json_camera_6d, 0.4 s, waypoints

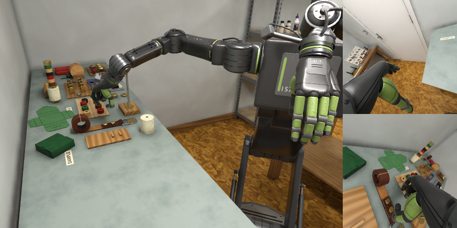R -288 -29 1034, -1 89 46, -86 -24 45, 25, tips 16 20 106, 16 75 108, 7 44 74, -10 40 66, -21 39 59. L 266 18 524, -1 89 45, 32 -43 85, 96, tips 15 12 123, 21 -106 124, 4 -106 125, -13 -107 122, -28 -104 102. Base. Camera 1400, 1 -89 -45
{"right": {"position": [-0.288, -0.029, 1.034], "rotation": [-0.513, 0.389, -0.766, -0.859, -0.238, 0.454], "gripper": 0.025, "thumb": [0.016, 0.020, 0.106], "index": [0.016, 0.075, 0.108], "middle": [0.007, 0.044, 0.074], "ring": [-0.010, 0.040, 0.066], "little": [-0.021, 0.039, 0.059]}, "left": {"position": [0.266, 0.018, 0.524], "rotation": [-0.949, -0.150, 0.278, 0.315, -0.428, 0.847], "gripper": 0.096, "thumb": [0.015, 0.012, 0.123], "index": [0.021, -0.106, 0.124], "middle": [0.004, -0.106, 0.125], "ring": [-0.013, -0.107, 0.122], "little": [-0.028, -0.104, 0.102]}, "base": [0.000, 0.000, 0.000]}

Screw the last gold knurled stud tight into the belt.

{"right": {"position": [-0.287, -0.035, 1.032], "rotation": [-0.458, 0.404, -0.792, -0.889, -0.212, 0.406], "gripper": 0.025, "thumb": [0.016, 0.019, 0.106], "index": [0.016, 0.075, 0.107], "middle": [0.007, 0.044, 0.074], "ring": [-0.010, 0.040, 0.066], "little": [-0.021, 0.039, 0.059]}, "left": {"position": [0.266, 0.018, 0.524], "rotation": [-0.949, -0.149, 0.278, 0.316, -0.428, 0.847], "gripper": 0.096, "thumb": [0.015, 0.012, 0.123], "index": [0.021, -0.106, 0.124], "middle": [0.004, -0.106, 0.125], "ring": [-0.013, -0.107, 0.122], "little": [-0.028, -0.104, 0.102]}, "base": [0.000, 0.000, -0.001]}
